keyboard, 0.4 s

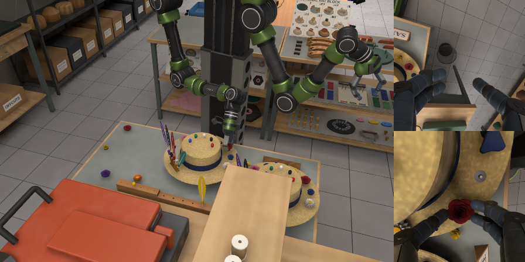R 136 1000 1146, 0 100 0, 35 0 94, 31, tips 0 -24 145, 12 25 146, -12 24 146. L 639 675 1062, 22 97 -14, 97 -23 -10, 40, tips 0 29 146, 12 -28 146, -12 -28 146. Base. Camera 1086, -1 62 78, 100 1 0

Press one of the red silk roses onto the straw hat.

R> f7 x15 index 0 -1 0 L> x1
